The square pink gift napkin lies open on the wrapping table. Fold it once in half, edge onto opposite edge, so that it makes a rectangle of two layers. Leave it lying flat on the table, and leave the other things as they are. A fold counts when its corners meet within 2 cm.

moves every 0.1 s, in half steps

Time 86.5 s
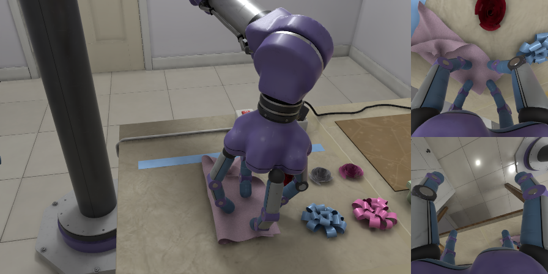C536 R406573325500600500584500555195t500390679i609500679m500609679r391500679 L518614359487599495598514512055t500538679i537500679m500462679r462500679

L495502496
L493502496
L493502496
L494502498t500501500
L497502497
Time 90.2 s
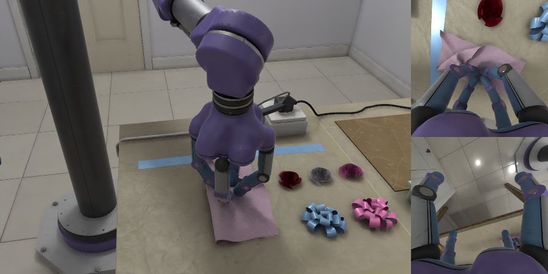C536 R406573325500600500584500555195t500390679i609500679m500609679r391500679 L509613369502600509596501472013t500517679i516500678m500484678r484500678

L501508498500498500500
L500502500
hold
hold
hold
L500502500
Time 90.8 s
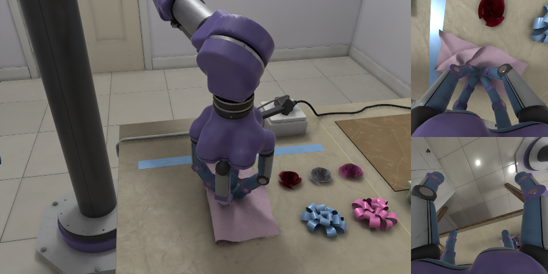C536 R406573325500600500584500555195t500390679i609500679m500609679r391500679 L509614369502600509596501472013t500517679i516500678m500484678r484500678

hold
L500502500
L500502500
hold
L500502500t500503500i504500500m500496500r496500500
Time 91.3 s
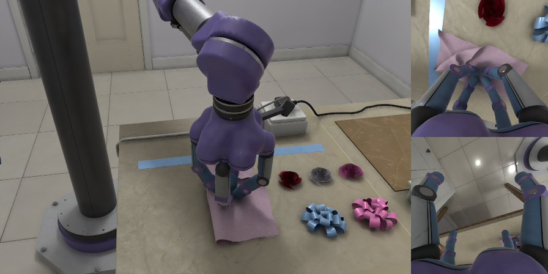C536 R406573325500600500584500555195t500390679i609500679m500609679r391500679 L509615369502600509596501472013t500517679i516500678m500483678r483500678

L500502503498500499500
L502502504t500505500i506500500m500494500r494500500
L502502507t500504500
L502502507t500505500i505500501m500495501r494500501
L502502507t500504500r494500501
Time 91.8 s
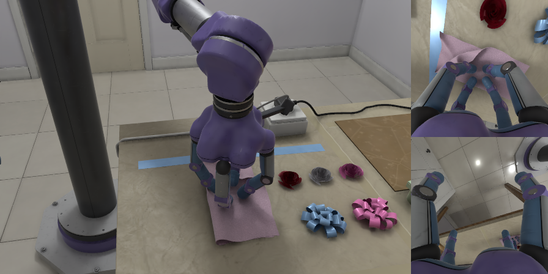C536 R406573325500600500584500555195t500390679i609500679m500609679r391500679 L510615370503600508596500472027t500524679i523500679m500476679r477500678

L502502507t500505500i505500500m500495500r492500501
L502504507498500499500i504500500r492500501
L502504507t500505500i506500500m500494500r490500501
L502502507r491500502
L500502506t500505500i506500500m500494500r489500502
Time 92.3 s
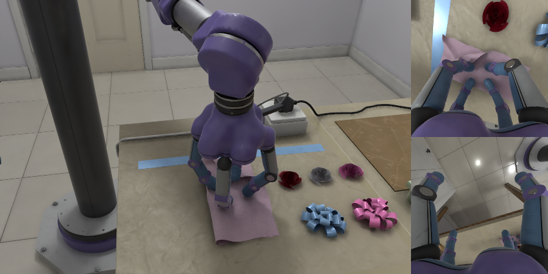C536 R406573325500600500584500555195t500390679i609500679m500609679r391500679 L510615372503600507596499473040t500530679i530500679m500470679r469500678

L500504506i504500500r490500502
L500504506t500505500i505500500m500495500r488500502
L502504507500500503500i504500500r489500502
L501504508t500505500i505500500m500495500r487500502
L499504507500500500500i504500500
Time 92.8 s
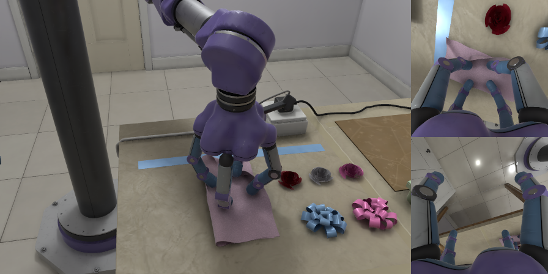C536 R406573325500600500584500555195t500390679i609500679m500609679r391500679 L511615374502600506596500473054t500537679i537500679m500463678r460500678

L500504506t500505500i506500500m500494500r488500502
L500504506i504500500r489500502
L502504507t500505500i506500500m500494500r488500502
L501504508t500504500i504500500
L501504508500500500500t500505500i506500500m500495500r489501502
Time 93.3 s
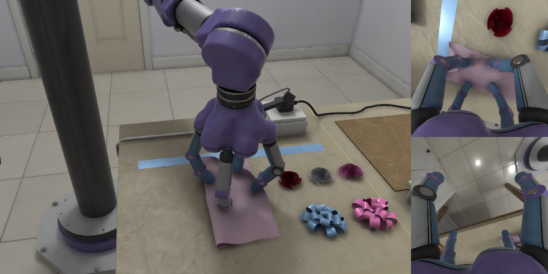C536 R406573325500600500584500555195t500390679i609500679m500609679r391500679 L511615375502600506596499473068t500544679i544500679m500456678r451500678

L502504507t500504500
L500504506t500505500i505500500m500495500r490500502
L500504506
L502504507t500505500i505500500m500494500r490500501
L502504507r491500501
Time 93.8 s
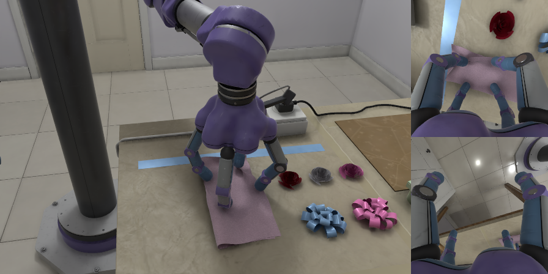C536 R406573325500600500584500555195t500390679i609500679m500609679r391500679 L512615376502600505596499473079t500550679i549500679m500450678r445500679

L502504507502500501500t500505500i506500500m500494500r490500501
L501504508
L501504508t500505500i506500500m500495500r491500501
L500504506500500500500
L500504506t500505500i505500500m500495500r492499500
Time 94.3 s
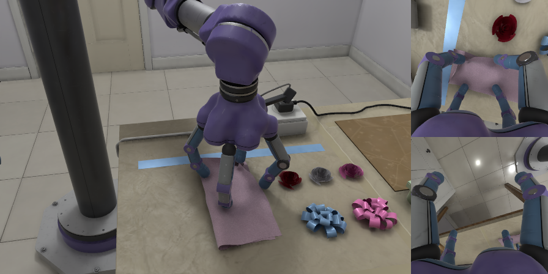C536 R406573325500600500584500555195t500390679i609500679m500609679r391500679 L512615378502600504596499473094t500557679i557500679m500443679r437500679

L500504506
L500504506r496500500
hold
Lr500500501
L499502502r502500500
Lr503500500
L499504502t500503500i503500500m500497500r502499500
L500504503
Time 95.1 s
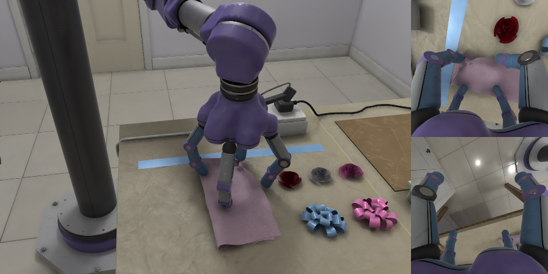C536 R406573325500600500584500555195t500390679i609500679m500609679r391500679 L512615379502600504596499473101t500561679i560500679m500439678r434500679

L500504506499500502500t500504500i505500500m500496500r499499500
L502506507t500503500
L502504507499500502500t500504500i505500500m500495500r497500500
L502504507
L502502507t500505500i505500500m500495500r496500500
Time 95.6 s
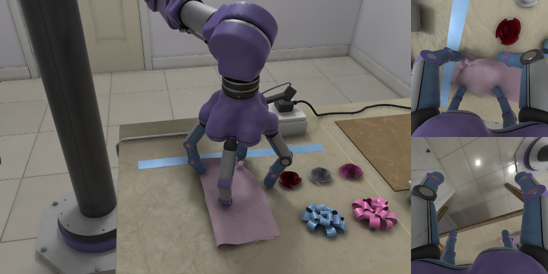C536 R406573325500600500584500555195t500390679i609500679m500609679r391500679 L513615381501600502596500473113t500566679i566500679m500434678r431500679

L502502507i503500500r497500501
hold
L502504504
hold
Lr501500500
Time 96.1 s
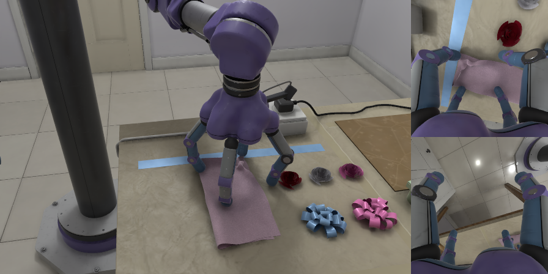C536 R406573325500600500584500555195t500390679i609500679m500609679r391500679 L513615382500600502596500473119t500570679i569500679m500431678r428500679

L500504500r502500500
L500498500500500500500t500495500i495500500m500505500r506500500
L500490500t500494500r512500500
L503480500i495500500
L507466501t500495500i495500500m500505500r505500499
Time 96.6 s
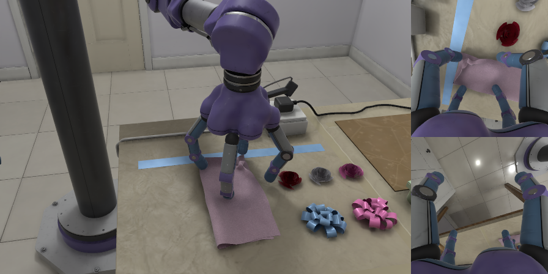C536 R406573325500600500584500555195t500390679i609500679m500609679r391500679 L513612382500600502596500473109t500564679i564500679m500435678r438500679

L515456504t500495500i495500500m500505500r503500499
L526452509t500500501i499500500m501500500r501500500
L537456513500500500500t500496499i494500499m500506499r508500499
L545468515t500499500i499500500m501500500r500500501
L542480515t500495499i494500499m500506499r504500499
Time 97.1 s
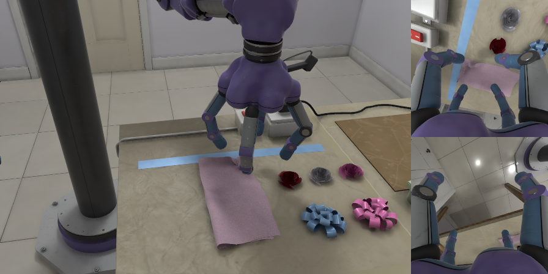C536 R406573325500600500584500555195t500390679i609500679m500609679r391500679 L522601385501600501596500473099t500559678i559500678m500440678r442500679

L537490513t500500501i501500501m500500501r497500501
L528494511499500502500
L516498506
Lt500501500i501500500r499500500
hold
hold
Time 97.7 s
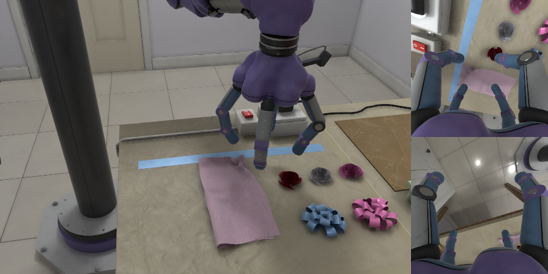C536 R406573325500600500584500555195t500390679i609500679m500609679r391500679 L527600386500600501596500473100t500560679i560500679m500440679r441500679

L497500500500498500500t500493500i494500500m500506500r506500500
L494500500500494500500t500487500i488500500m500512500r512500500
L494502500498492499500t500487500i488500500m500512500r512500500
L494502500497492500500t500487500i488500500m500512500r512500500
L492504501499492502500t500487500i488500500m500512500r512500500
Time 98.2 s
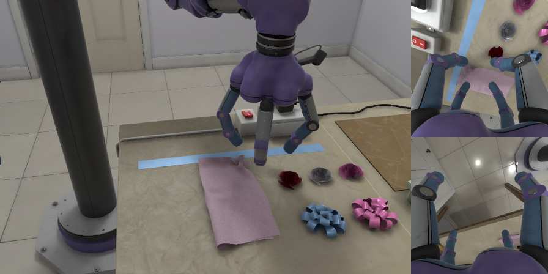C536 R406573325500600500584500555195t500390679i609500679m500609679r391500679 L526601386500600500597500478073t500545679i547500679m500453679r453500679

L492504501499492502500t500487500i488500500m500512500r512500500
L489502501499490502500t500487500i487500500m500513500r513500500
L489502501497488500500t500487500i487500500m500513500r513500500
L487504500497486500500t500494500i487500500m500513500r513500500
L486504501497486503500t500494499i494500499m500506499r506500499
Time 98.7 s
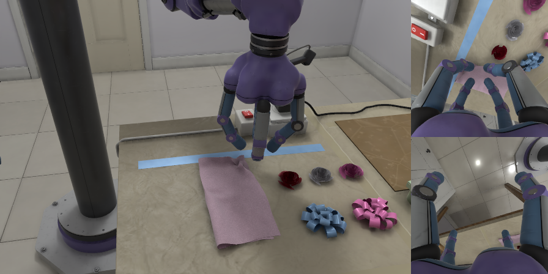C536 R406573325500600500584500555195t500390679i609500679m500609679r391500679 L523601387499600498599500488034t500526679i529500680m500471680r472500680

L485504503497484503500i494500499m500507499r507500499
L485504503497482503500t500496499i496500498m500504498r504500498
L484506500497482503500t500494497i491500496m500509496r509500496
L484506500497484503500t500499499i498500499m500502499r502500499
L483506501496484502500t500496498i494500497m500506497r506500497
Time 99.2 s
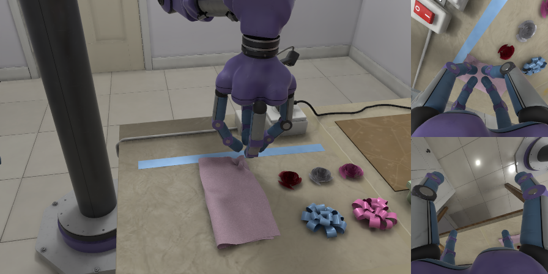C536 R406573325500600500584500555195t500390679i609500679m500609679r391500679 L519603387497600495600503503019t500519677i520500676m500481676r481500676

L486506501496484502500t500494497i491500495m500509495r509500495
L486506501497484503500t500493497i490500495m500510495r510500495
L489506501497484503500t500505503i505500504m500494504r494500504
L489508501497486503500t500505503i507500504m500494504r494500504
L489508501497488503500t500507503i508500505m500492505r491500505
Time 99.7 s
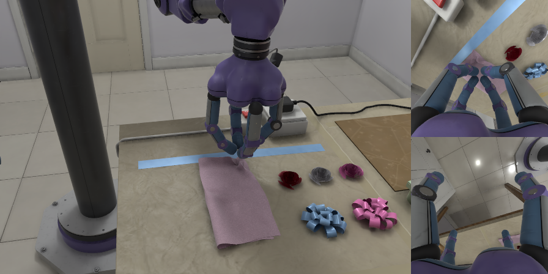C536 R406573325500600500584500555195t500390679i609500679m500609679r391500679 L515604387496600492598505518017t500519677i518500676m500482677r482500677

L492506501497488503500t500503501
L493506502499490502500t500502501r497500502
L494506500499492502500
L494506500499492502500
L497506500499494502500
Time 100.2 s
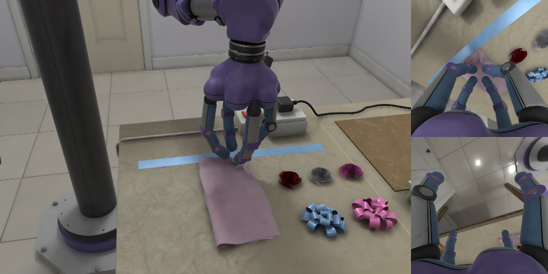C536 R406573325500600500584500555195t500390679i609500679m500609679r391500679 L513606387495599490596507527023t500522679i521500679m500479679r478500679

L498506499499494502500
hold
hold
hold
L500500500496492499500
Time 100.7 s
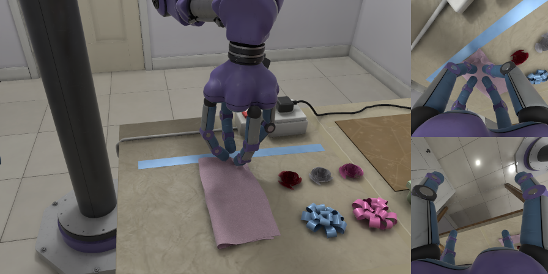C536 R406573325500600500584500555195t500390679i609500679m500609679r391500679 L513607387495599489595508529023t500522679i521500679m500479679r478500679

L502502501491480498500
L502504501488470498500
L503504500483462499500
L504506498477456499500
L506506500476452501500
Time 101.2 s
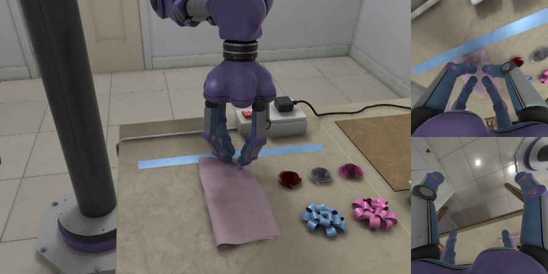C536 R406573325500600500584500555195t500390679i609500679m500609679r391500679 L513607386500597478585511551023t500522679i521500679m500479679r478500679

L506506500476454503500
L503504500476460503500
L502504501480468504500
L500504500486476504500
L503502500492488501500
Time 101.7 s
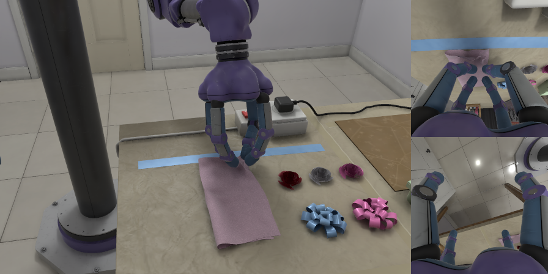C536 R406573325500600500584500555195t500390679i609500679m500609679r391500679 L515609386510591460560526576023t500522679i521500679m500479679r478500679

hold
L500500500
L500500500500500500500
Lt500495500i496500500m500505500r506500500
L499502502504500501500
L496504502510500503500t500495500i496500500
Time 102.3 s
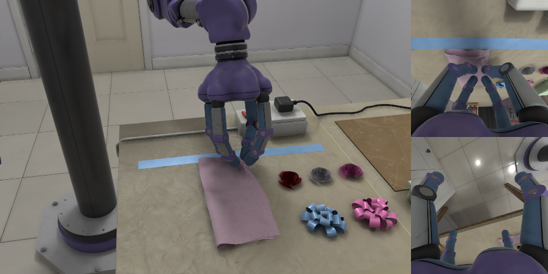C536 R406573325500600500584500555195t500390679i609500679m500609679r391500679 L515609386510591460559527576017t500518679i519500679m500482679r482500679

L493504502515500504500t500496498i494500497m500506497r507500496
L495504503519502503500t500500499i499500500m500501500r501500499
L495508503523502504500t500500501i500500501
L496510502526500506500
L493510502528500508500t500500501
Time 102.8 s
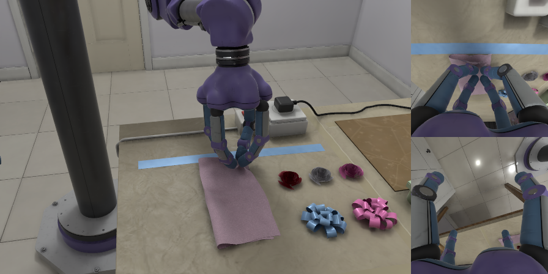C536 R406573325500600500584500555195t500390679i609500679m500609679r391500679 L513611387506597477558516580012t500516679i517500679m500484679r485500678

L494510500528500508500r499500501
L497510500525500505500
L498510499520502504500
L498508499516502503500
L500506500513500503500
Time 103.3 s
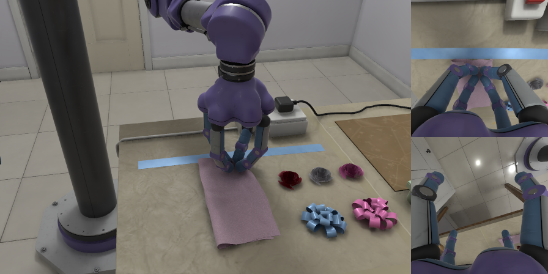C536 R406573325500600500584500555195t500390679i609500679m500609679r391500679 L512614388501600497559502581012t500516679i517500679m500484679r484500679

hold
hold
L500500500
hold
hold
L500504500
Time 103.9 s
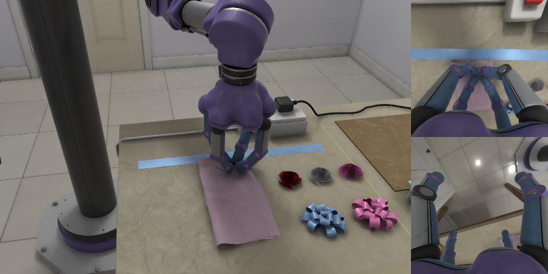C536 R406573325500600500584500555195t500390679i609500679m500609679r391500679 L512614388500600500558500581012t500516679i517500679m500484679r484500679

L500506500
L500508500
L500508500
L500506500
L500506500t500503500i502500500m500497500r498500500
L500506497t500504500i503500500
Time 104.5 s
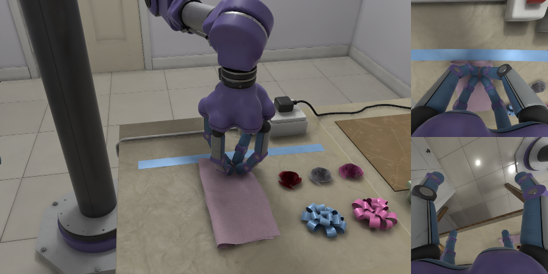C536 R406573325500600500584500555195t500390679i609500679m500609679r391500679 L512615388500600500558500581012t500516678i517500679m500484679r484500679

Lt500507501i506500500m500495500r494500500
L500506497t500507501i506499500r494500500
L501506498t500510501i509499500m500494500r491500500
L503506497t500510502i508499501m500494501r492500501
Lt500512502i510500501m500491501r490500501
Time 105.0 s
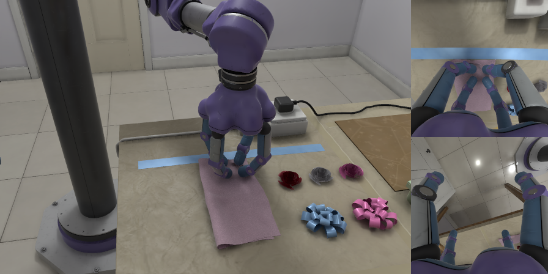C536 R406573325500600500584500555195t500390679i609500679m500609679r391500679 L512616387500600500558500581025t500523677i524500678m500478678r476500678

L501506498t500510502i508500501m500492501r492500501
Lt500512502i510500501m500490501r491500501
L501508498m500491501r492500501
L501508498t500511503i509500501m500490501r491500501
L501506498t500507502i505499500m500497500r496500500
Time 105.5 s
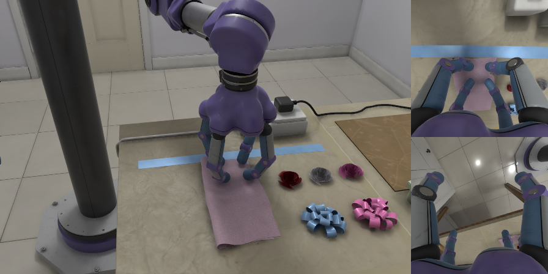C536 R406573325500600500584500555195t500390679i609500679m500609679r391500679 L513616386500600500558500581044t500532677i533500678m500468678r467500678

L501506498t500504502i500499500m500501500r501500500
Lt500501501r502500500
L501506498t500502501i500500501m500498501r499500501
L501502498
L500496497t500505501i505500501m500493501r495500501
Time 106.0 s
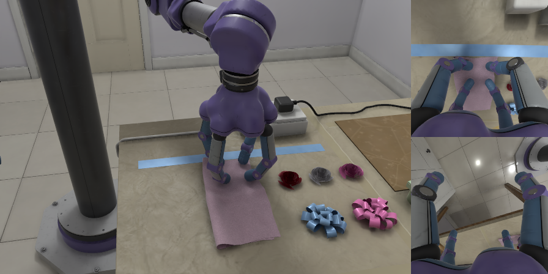C536 R406573325500600500584500555195t500390679i609500679m500609679r391500679 L513615386500600500558500581047t500533678i534500678m500467679r466500678

L501492496t500506501i506500500m500493500r494500500
L501492496t500507501i506500500m500493500r493500500
L503496497t500506500i505500500m500495500r494500500
L501498498
hold
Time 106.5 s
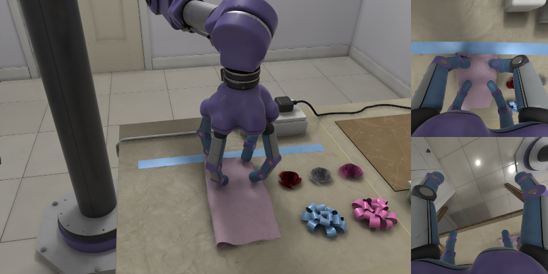C536 R406573325500600500584500555195t500390679i609500679m500609679r391500679 L513614385500600500558500581065t500543679i542500679m500458679r458500679

hold
hold
L500502500
L500506500
L500512500503502500500
L500514500
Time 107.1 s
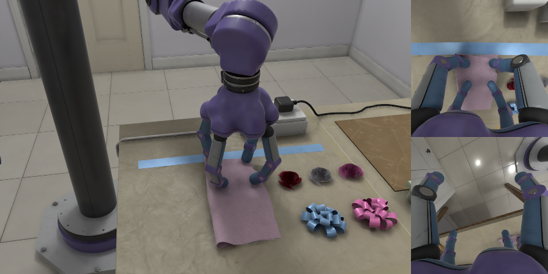C536 R406573325500600500584500555195t500390679i609500679m500609679r391500679 L513615385500600501559499581065t500543679i543500679m501458679r457501679

L500512500500500500500
L499512502m499499500
Lt500499501r499499501
L499508502
Lt500499500i497500500m499502500r502499500
L498508499t500497499i494500499m500506499r506500499
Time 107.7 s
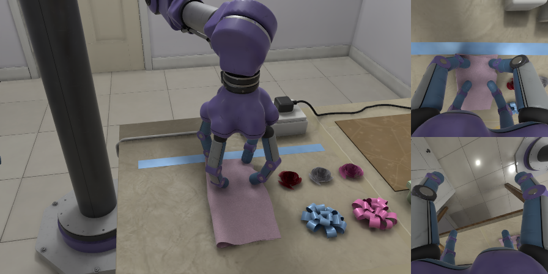C536 R406573325500600500584500555195t500390679i609500679m500609679r391500679 L513615385501600501559499581063t500542679i541500679m500459678r458500678

L501508496i495500499m500505499r504500499
L501506493t500499500i498500500m500502500
L502506491
L501506490r499499501
L501508490m500499501
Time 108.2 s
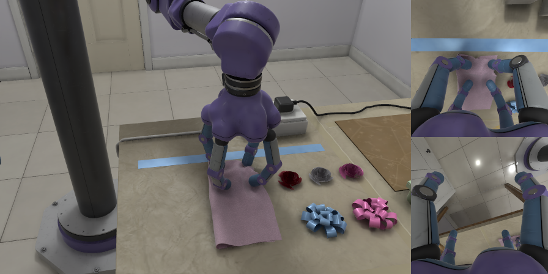C536 R406573325500600500584500555195t500390679i609500679m500609679r391500679 L514616382500600501559499581058t500540678i538501678m500463678r462500678

L501508493i501500501r498500501
L501506493
Lm499498501
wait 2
Li501499500
Lt500502501i503499500m500496501r497500501
Lt500503501i504499501m500495501r495500501
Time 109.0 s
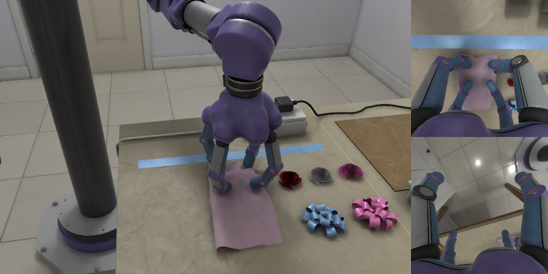C536 R406573325500600500584500555195t500390679i609500679m500609679r391500679 L514615381500600501559499581058t500540678i539501678m500462678r462500678

Li505499501m500494501
Lt500504501m500494501r495499501
Li504499501m500495501r495499501
Lt500506501i507499501m500492501r493499501
Lt500507501r493500501
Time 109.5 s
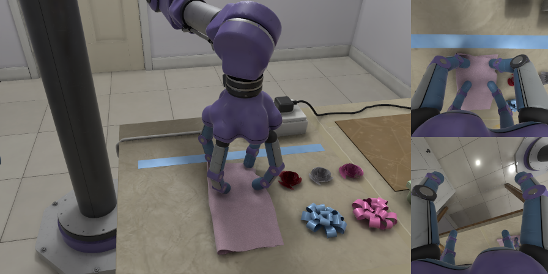C536 R406573325500600500584500555195t500390679i609500679m500609679r391500679 L514615381500600501559499581067t500543679i543500679m500457679r456500679

Li507500500m499493500r493500500
Lt500505500
Lt500506500i507500500m499494500r494500500
Lt500507501m500498501r495500501
Lt500505501i504500501m500498501
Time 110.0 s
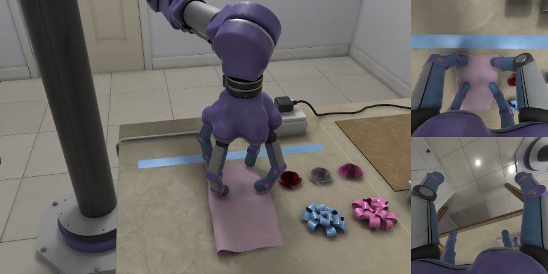C536 R406573325500600500584500555195t500390679i609500679m500609679r391500679 L514616381500600501559499581077t500549678i549500678m500451678r452500678

Lt500497500i495500500m500504500r503500500
Lt500490498i488501498m500511497r510500498
Lt500486496i482500494m500517494r517500495
Lt500490497i487500496m500513496r513500496
Lt500495499i493500499m500506499r507500499
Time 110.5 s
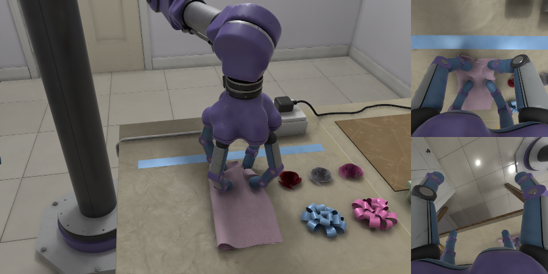C536 R406573325500600500584500555195t500390679i609500679m500609679r391500679 L514616381500600501559499581052t500537675i534500674m500466674r465500674

Lt500500502i501500502m500499502r499500502
Lt500502502i504500503m500496503r496500503
L500498500t500502502m500496502
L500492500i503500502m500497502r497500502
L500486500497500500500i503500501m500497501r497500501
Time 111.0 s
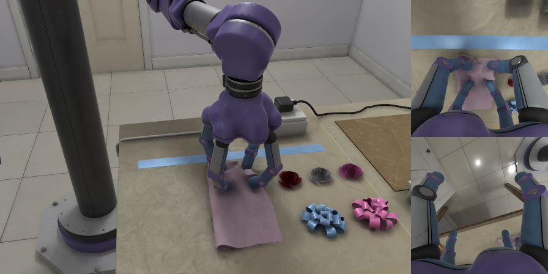C536 R406573325500600500584500555195t500390679i609500679m500609679r391500679 L514615381500600501559499581055t500538677i536500677m500463677r463500677

L500480500491500498500t500501501i502500501r497500501
L501474498487500494500t500509501i511500501m500490501r490500501
L500468497484500494500t500509501i510500501
L501476496488500495500r493500501
hold
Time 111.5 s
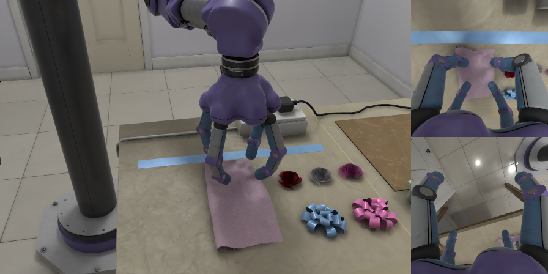C536 R406573325500600500584500555195t500390679i609500679m500609679r391500679 L514609380504599490559506581074t500547679i546500678m500453678r454500678

hold
L504498501494500498500
L510494501487500497500
L514494502480500496500
L517492501474500494500
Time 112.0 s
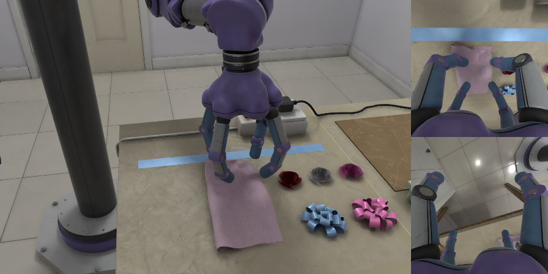C536 R406573325500600500584500555195t500390679i609500679m500609679r391500679 L516608380507598482559511580075t500548679i547500679m500452679r453500679

L519494503472500492500
L519492503472500492500
L517494501475500495500
L512496502481500497500
hold
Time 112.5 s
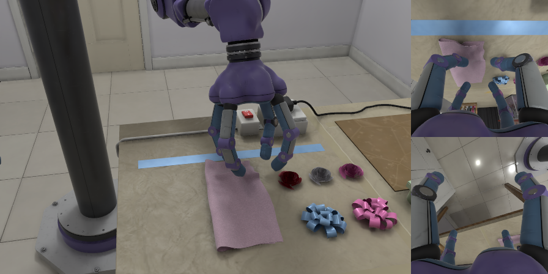C536 R406573325500600500584500555195t500390679i609500679m500609679r391500679 L521606380512591461560525576075t500548679i547500679m500452679r453500679

L500498500
L500498500498502499500
L500500500
L500502500500500500500
L500498500t500506500i507500500m500494500r493500500
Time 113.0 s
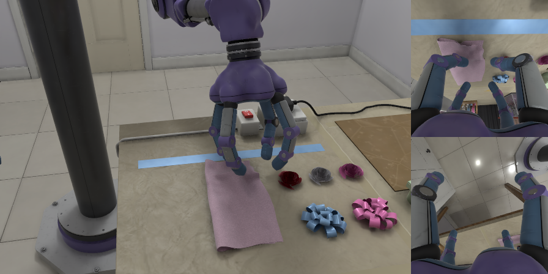C536 R406573325500600500584500555195t500390679i609500679m500609679r391500679 L521606380512591459561526575075t500548679i547500679m500452679r453500679

L500484500503500500500t500517500i517500500m500483500r482500500
L502468501504500501500i516500500
L499454504506500502500r489500500
L499446510509500502500
L497434519512500502500
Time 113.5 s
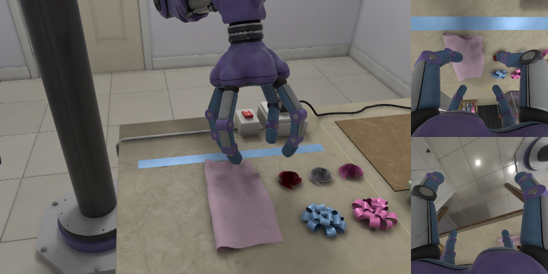C536 R406573325500600500584500555195t500390679i609500679m500609679r391500679 L521597381511592463560523576108t500564679i564500679m500436679r436500679

L497426531513500503500
L495426549515500504500
L494434563517500504500
L492448572517500504500
L492462574515500504500
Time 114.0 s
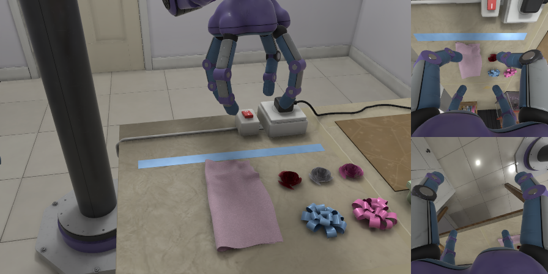C536 R406573325500600500584500555195t500390679i609500679m500609679r391500679 L519579395509596474560516579109t500564679i564500679m500436679r435500679

L493474570513500503500
L494484560513500503500
L494492547510500503500
L497496537507500504500
L499498523506500502500
